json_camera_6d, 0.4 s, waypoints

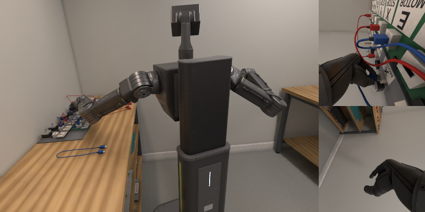R 531 -135 1360, 39 41 83, -85 -18 49, 13, tips 13 21 104, 13 57 105, 5 37 62, -8 34 55, -18 33 50. L -612 51 1314, -70 69 20, 25 50 -83, 1, tips 0 -29 104, 14 -48 107, 5 -37 54, -8 -36 47, -19 -35 43. Base. Camera 526, -6 -93 -36
{"right": {"position": [0.531, -0.135, 1.360], "rotation": [-0.348, 0.895, -0.279, -0.854, -0.180, 0.489], "gripper": 0.013, "thumb": [0.013, 0.021, 0.104], "index": [0.013, 0.057, 0.105], "middle": [0.005, 0.037, 0.062], "ring": [-0.008, 0.034, 0.055], "little": [-0.018, 0.033, 0.050]}, "left": {"position": [-0.612, 0.051, 1.314], "rotation": [0.668, 0.532, 0.520, 0.252, 0.497, -0.831], "gripper": 0.001, "thumb": [0.000, -0.029, 0.104], "index": [0.014, -0.048, 0.107], "middle": [0.005, -0.037, 0.054], "ring": [-0.008, -0.036, 0.047], "little": [-0.019, -0.035, 0.043]}, "base": [0.000, 0.000, 0.000]}

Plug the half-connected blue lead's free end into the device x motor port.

{"right": {"position": [0.531, -0.135, 1.360], "rotation": [-0.346, 0.896, -0.278, -0.856, -0.180, 0.484], "gripper": 0.014, "thumb": [0.013, 0.020, 0.104], "index": [0.013, 0.057, 0.105], "middle": [0.005, 0.037, 0.062], "ring": [-0.008, 0.034, 0.055], "little": [-0.018, 0.033, 0.049]}, "left": {"position": [-0.613, 0.055, 1.313], "rotation": [0.658, 0.502, 0.561, 0.289, 0.520, -0.804], "gripper": 0.000, "thumb": [0.014, -0.058, 0.095], "index": [0.018, -0.020, 0.094], "middle": [0.005, -0.037, 0.053], "ring": [-0.009, -0.036, 0.047], "little": [-0.019, -0.035, 0.042]}, "base": [0.000, 0.000, 0.000]}
